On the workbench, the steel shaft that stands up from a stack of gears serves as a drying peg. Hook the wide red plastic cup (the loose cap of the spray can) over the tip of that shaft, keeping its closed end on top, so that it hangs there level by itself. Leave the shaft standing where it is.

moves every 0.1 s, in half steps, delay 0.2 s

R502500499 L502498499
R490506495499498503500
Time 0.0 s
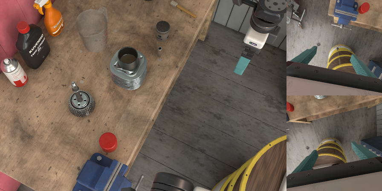C567 R573719376500600500545500589110e651668340 L512729271500600500545500589110e596669245

R471518489498492507500
R450530485498486511500
R437538482496482514497
R430544480495478517500
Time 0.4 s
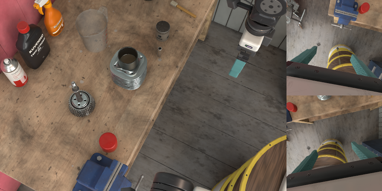C567 R566723374495600499540503592110e649668341 L512729271500600500545500589110e596669245

R428548483496474520495 L504500499
R433548483495474523500
R437546484493474523500
R440544487496472525500 L502498499
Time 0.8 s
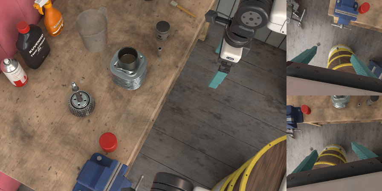C567 R550733371483598493521511597105e644669343 L512729271500600500545500589110e596669245

R443544488496472525497
R445540489495472523500
R448540491495472523500
R450542490493474523500
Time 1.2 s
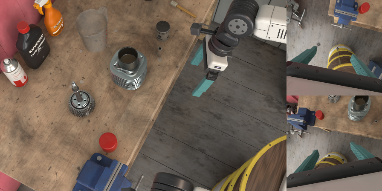C567 R536743368469594484498516599102e639670345 L512729271500600500545500589110e596669245

R452542489493474523497
R452540489495472523500
R454540489495472521500
R454540489495474521500
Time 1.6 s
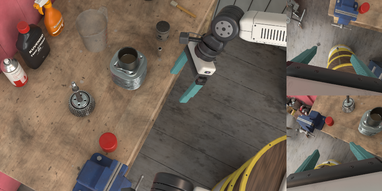C567 R525753366458586472474518595099e632673350 L512729271500600500545500589110e596669245

R454542489495474523500
R454544489493472523500
R452544489493472523496
R451546487495474523500
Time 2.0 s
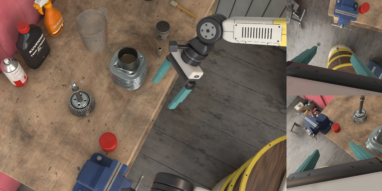C567 R514763363452578459452516586099e623679359 L512729271500600500545500589110e596669245

R450548485495474523494
R449554486495472523500
R446558485495472523500
R443562482495474521500
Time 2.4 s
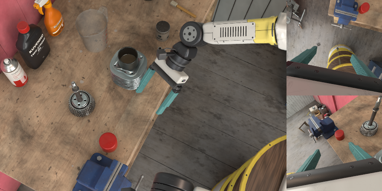C567 R502774361450567446432509573093e612691371 L512729271500600500545500589110e596669245

R440566480494476519500
R439568477497484516500
R440568474499492509500
R448560472
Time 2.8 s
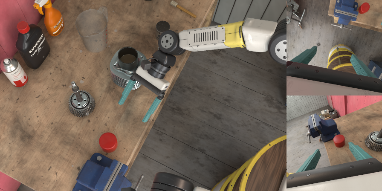C567 R488789357452558435420501560093e598710380 L512729271500600500545500589110e596669245

R457552473
R468540475
R479528477
R488514485
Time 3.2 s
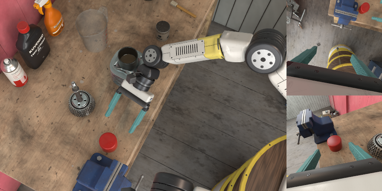C567 R478801351452558434419500559093e588721379 L512729271500600500545500589110e596669245

R497502492
hold
hold
hold
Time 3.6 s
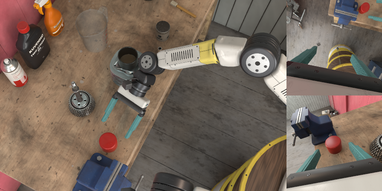C567 R476803349452558434419500559093e586723379 L512729271500600500545500589110e596669245

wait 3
R504496501
hold
hold
R499500496
R490510484498498501500
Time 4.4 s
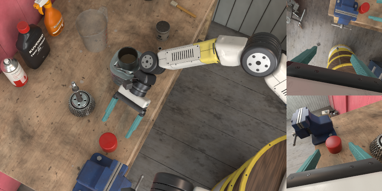C567 R477803349452558434419500559093e586723379 L512729271500600500545500589110e596669245

R482520472
R477528464
R474528460501500502497
R477528464501500502496
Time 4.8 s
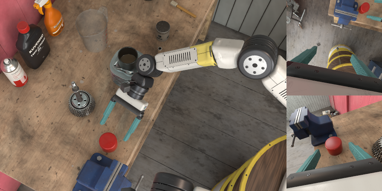C567 R473806345453557433419501558093e582727377 L512729271500600500545500589110e596669245

R481524469e476524479
R486516477
R492512484500502500497
R497504492
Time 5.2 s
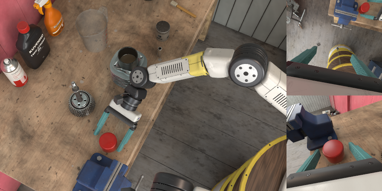C567 R468812337452557433418500558089e577732373 L512729271500600500545500589110e596669245

R501498497500500500497
hold
R502498499500500500497
hold
